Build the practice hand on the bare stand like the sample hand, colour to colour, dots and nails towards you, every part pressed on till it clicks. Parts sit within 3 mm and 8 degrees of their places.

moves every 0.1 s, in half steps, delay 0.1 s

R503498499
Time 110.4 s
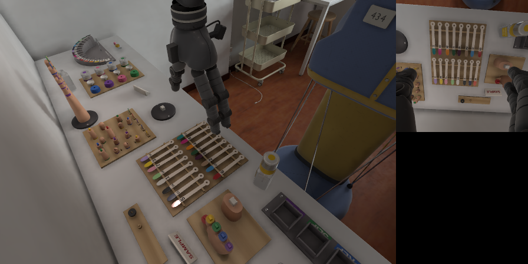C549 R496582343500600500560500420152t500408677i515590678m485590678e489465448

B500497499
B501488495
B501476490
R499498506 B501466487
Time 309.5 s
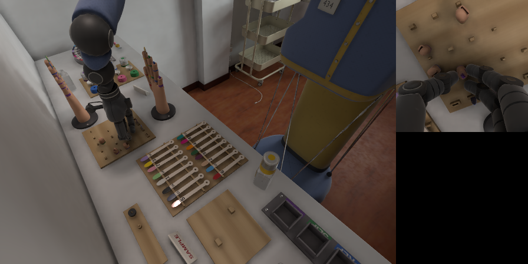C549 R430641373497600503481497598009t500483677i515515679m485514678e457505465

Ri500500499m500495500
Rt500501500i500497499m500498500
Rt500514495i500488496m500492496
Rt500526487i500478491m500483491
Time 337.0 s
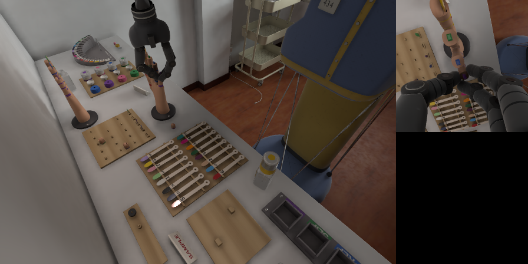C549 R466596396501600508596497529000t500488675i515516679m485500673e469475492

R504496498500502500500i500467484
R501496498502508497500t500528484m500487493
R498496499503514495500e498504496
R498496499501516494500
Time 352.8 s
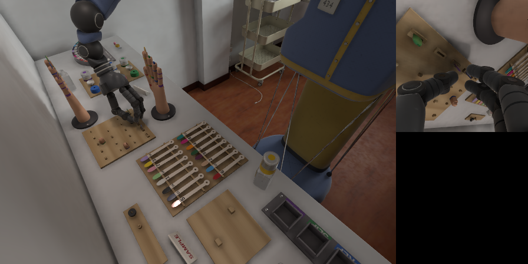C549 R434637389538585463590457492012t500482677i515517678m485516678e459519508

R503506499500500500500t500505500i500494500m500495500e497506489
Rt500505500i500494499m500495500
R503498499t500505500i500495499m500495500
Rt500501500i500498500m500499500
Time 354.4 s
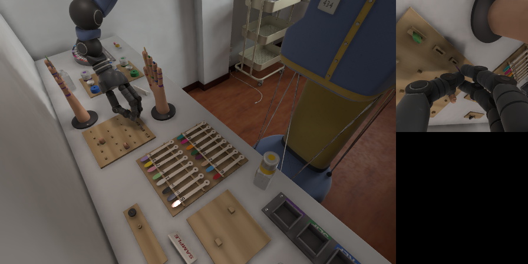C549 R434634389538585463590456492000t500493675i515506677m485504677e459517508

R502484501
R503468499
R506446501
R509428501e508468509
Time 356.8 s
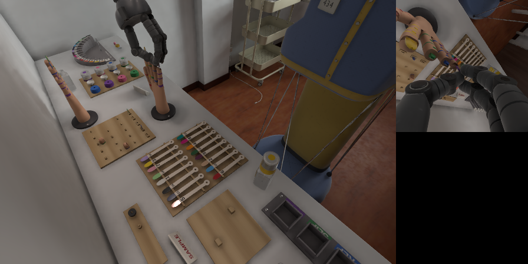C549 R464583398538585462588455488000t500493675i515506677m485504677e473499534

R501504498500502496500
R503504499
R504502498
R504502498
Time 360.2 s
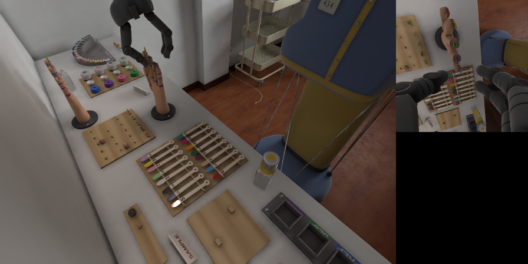C549 R464581399522598502588479542047t500464677i515534678m485534678e474470501

R505502503501468519500
R505500503501468519500e510478490
R504502500499468518500
R505504499499468518500
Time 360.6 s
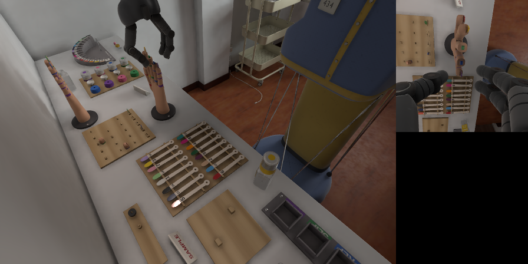C549 R464581400507600507578491562047t500464677i515534678m485534678e476465498

R503510502498472515500
R505516503497480512500
R504534500498488508500
R504558498e481528493
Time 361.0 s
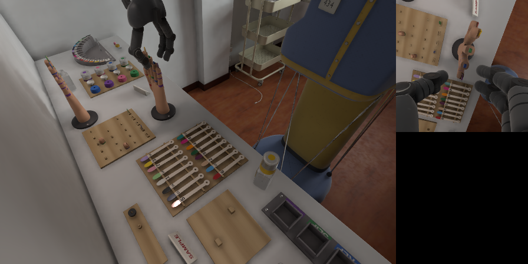C549 R464584400494600505564500577047t500464677i515534678m485534678e477464498

R503576499e475538488
R503582499e470546487
R504572500e474542489
R504550500
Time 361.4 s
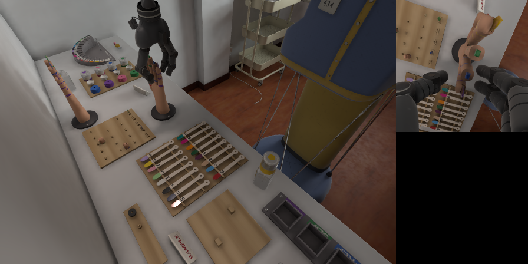C549 R464600400493600505562501579047t500464677i515534678m485534678e472471495

R504526500
R503508499
hold
hold
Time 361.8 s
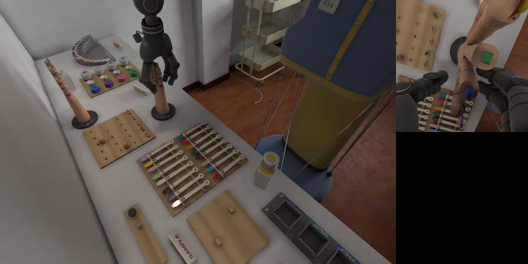C549 R464608400493600505562501578047t500464677i515534678m485534678e470475493

R503508499498500499500
R503518499499500497500e484536512
R500522500499500497500e479548513
R500522500499500497500e481544512
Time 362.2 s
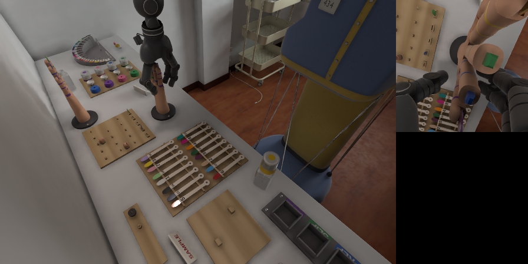C549 R464610400494600504562501578047t500464677i515534678m485534678e468478494

R503516499
R505510499
R506506497
R506510497
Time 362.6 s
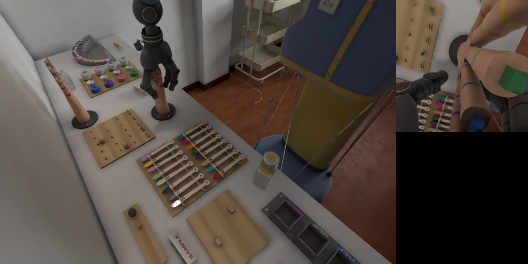C549 R464614400495600504562500578047t500464677i515534678m485534678e466483495

R504512498
R502514501
hold
R503510502
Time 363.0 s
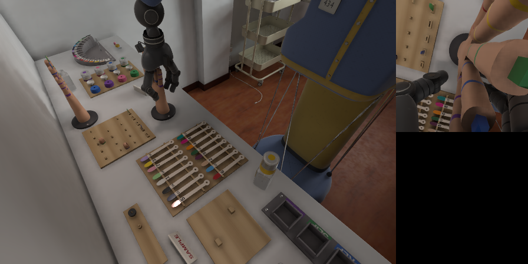C549 R464615399495600504562501578047t500464677i515534678m485534678e465484494

hold
R502508504
R502500504
R503488502
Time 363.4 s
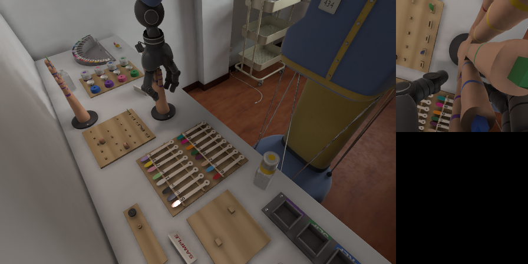C549 R464615399495600504562501578047t500464677i515534678m485534678e466484494

R503478499
R504470498
R505464499
R505468499
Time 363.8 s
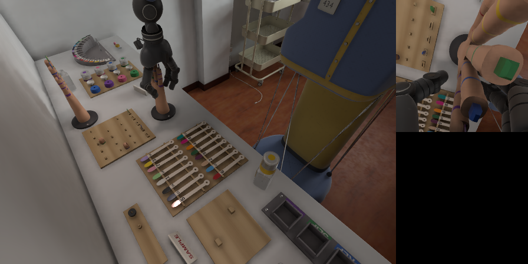C549 R464612400495600504562500578047t500464677i515534678m485534678e466483496

R503480499
hold
hold
hold
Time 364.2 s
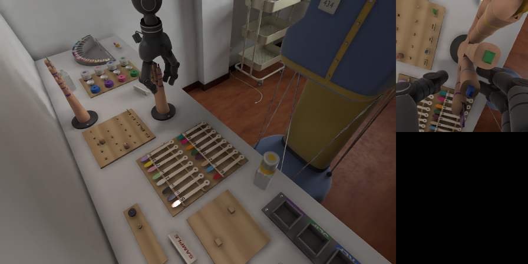C549 R464607400495600504562500578047t500464677i515534678m485534678e467481496

R504482500e504490505
R504462500e511480509
R504434498e517472514
R503414499t500505500i500495500m500496500e522464518
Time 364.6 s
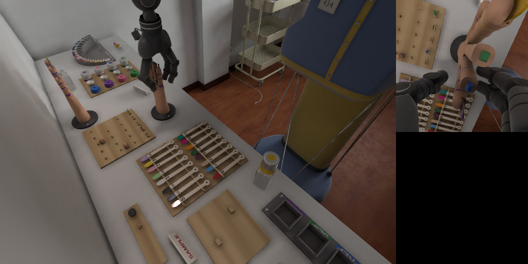C549 R464604400495600504562500578047t500464677i515534678m485534678e469478497

R503400499t500513500i500488500m500488500e528454519
R499400497500496500500t500513500i500488500e529458514
R489420491501484498500t500502500i500498500m500499500e520468505
R475446483501472498500t500506498i500495499m500496499
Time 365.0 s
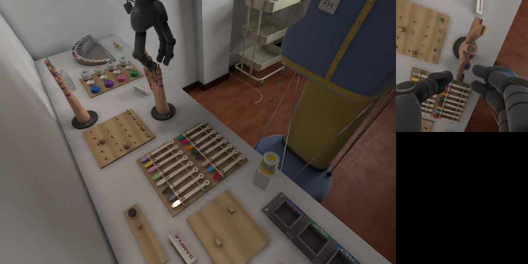C549 R464584400494600503561501579027t500475677i515524678m485525678e475468501

R460480477501464498500t500503499i500498499m500499499
R450504471501462498500t500507498i500494499m500495499
R446522469501464498500t500509497i500493498m500493498
R444530465500464500500t500510497i500492498m500492498e484514460
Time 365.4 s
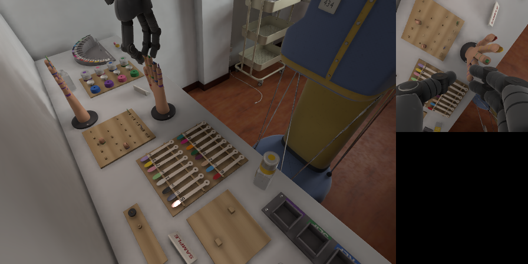C549 R456578395496600502539499592020t500479676i515521677m485523677e475466497

R440540463500462500500t500497502i500502501m500502501e481518457
R438548464500462500500t500493503i500504502m500502502e479524453
R438554464499464502500
R436560463499462502500t500497501
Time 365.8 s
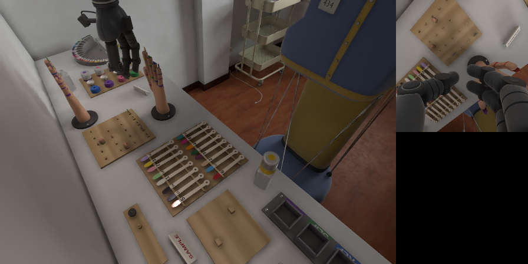C549 R442587387497600502512498599015t500482676i515518677m485520677e472469486

R436562463499462502500e468554451
R434566462499462502500e464568454
R436574463499462502500e466570450
R439578462499462502500e466580450
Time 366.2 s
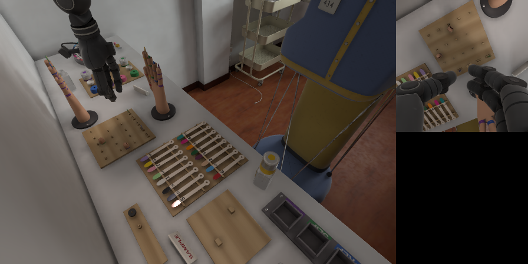C549 R427601379497600502483498599018t500479677i515520678m485520678e466479475

R442578464499462502500e470576448
R445582468499462502500e474578450
R453582473501464503500e476582454
R464580479501468503500
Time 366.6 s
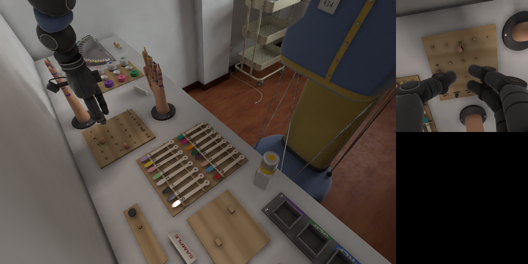C549 R414619371498600501456498590018t500479677i515520678m485520678e460494463

R479562485499476502500
R493538492499484502500e490542490
R501516498
R502504501
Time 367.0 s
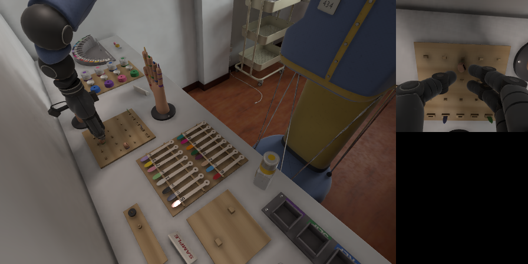C549 R408633368497600502439497579018t500479677i515520678m485520678e458505457

hold
hold
R503506499
R504514500499498502500
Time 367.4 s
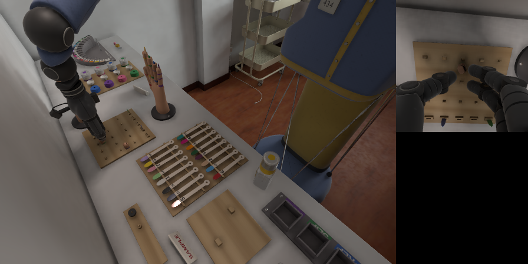C549 R408634368497600501439497579018t500479677i515520678m485520678e457506457

R503522502
R502522501
R503518499
R504510498
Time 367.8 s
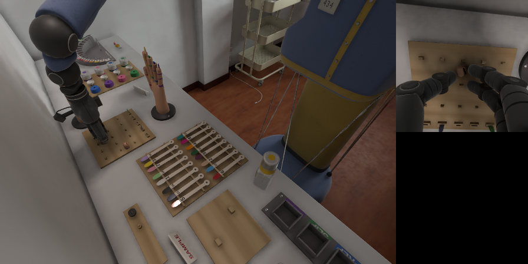C549 R408639368496600501438497579018t500479677i515520678m485520678e457509457

hold
hold
Rt500504500i500496500m500496500
Rt500505500i500495500
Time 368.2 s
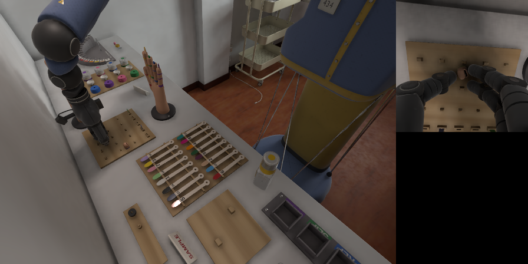C549 R408640368496600501438497579018t500479677i515520678m485520678e456510457

Rt500505500i500495500m500495500
Rt500502500i500498500m500495500
Rt500499500i500500499m500495500
Rm500495500
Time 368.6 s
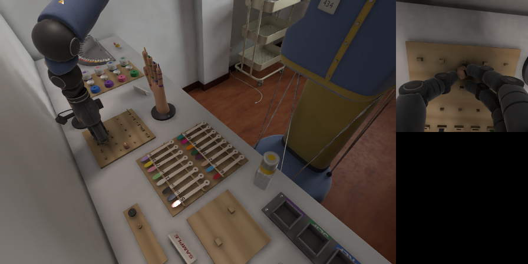C549 R408640368496600501438497579010t500483677i515517679m485514678e456510457

Rm500495500
Rm500495500
Rt500513495i500491497m500492496
Rt500526488i500481493m500484492
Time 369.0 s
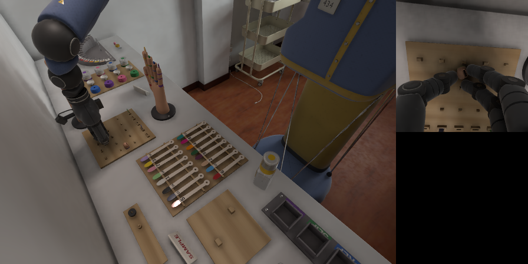C549 R408640368496600501438497579008t500482677i515517678m485508678e456510457

Rt500533481i500474487m500479487
Rt500528484i500471486m500484491
R503494499i500468485m500486492
R503486499t500526486
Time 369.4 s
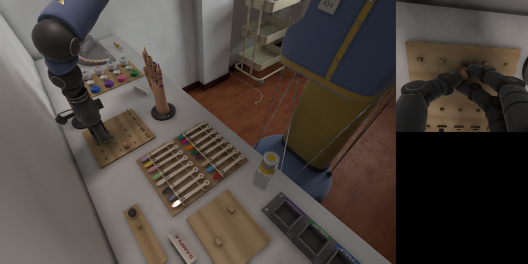C549 R408640368496600501438497579000t500490674i515518678m485499673e456510457

R502472501500502500500i500467484
R505454503500510500500
R510438503502518501500
R514424508502524501500
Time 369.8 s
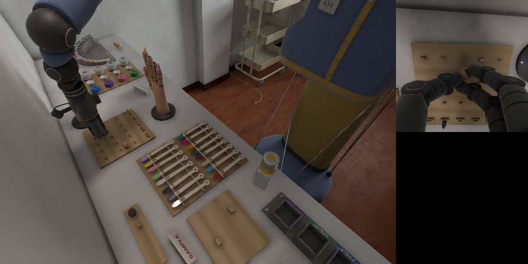C549 R408634369496600501442497582000t500489674i515518678m485498673e457507459

R519416511502532501500
R524420519502536501500
R527426521502536501500
R531434523503536499500
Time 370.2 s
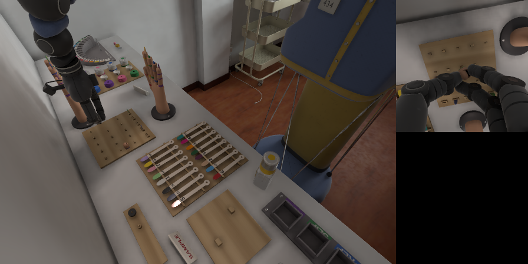C549 R412617372495600502464496593000t500490674i515518678m485498673e459499464

R534438522503538499500e514458512
R533444524503536499500e518448508
R534446525503536502500e516456512
R536450526504538500500t500525486i500466483e518456513
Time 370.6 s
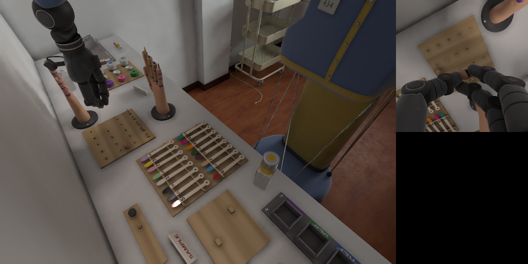C549 R419604377496600505491495599000t500490674i515518678m485498673e462489470

R535454527503538499500e516460512
R536456526503536499500e512472519
R536458526503536499500e515470518
R536462526503536499500e518464513
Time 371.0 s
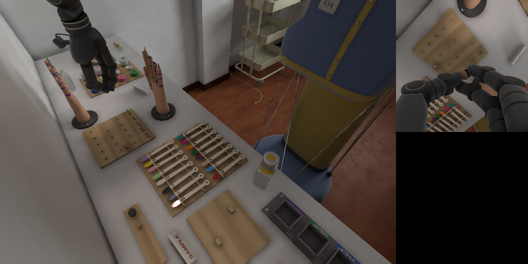C549 R426594383497600507519494598000t500489674i515518678m485498673e465480475

R538462527503536499500e516468516
R535464527503536499500e520464514
R535468527503538499500e520466514
R538468527503538499500
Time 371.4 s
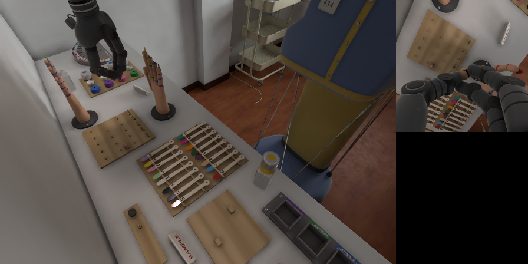C549 R433587389499600509546492589000t500489674i515518678m485498673e470471480

R537470528503536499500t500524487i500466482
R535474527504536498500e516476516
R535474527504536498500e521468512
R536476526503536499500e513484521
